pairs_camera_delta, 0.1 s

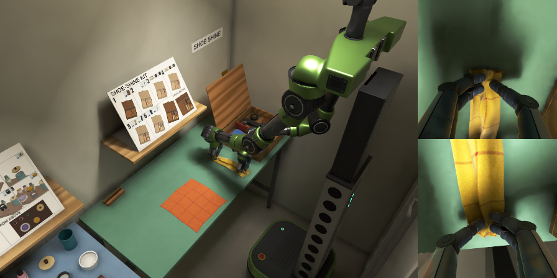R 193 174 1905, 1 74 67, 62 -53 58, 5, tips 0 -12 144, 12 11 146, -12 11 145. L 41 100 1990, -2 76 64, 61 -50 61, 7, tips 0 12 144, 12 -11 145, -12 -12 146. Base. Camera 2240, 0 -75 -66

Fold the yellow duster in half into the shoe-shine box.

R: position x=+0 y=+1 z=+2 grip=-5 thumb thumb_x=+0 thumb_y=+12 thumb_z=-6 index index_x=+0 index_y=-10 index_z=-3 middle middle_x=+0 middle_y=-9 middle_z=-3 | L: position x=+0 y=+1 z=+1 grip=-7 thumb thumb_x=+0 thumb_y=-12 thumb_z=-5 index index_x=+0 index_y=+9 index_z=-4 middle middle_x=+0 middle_y=+10 middle_z=-3
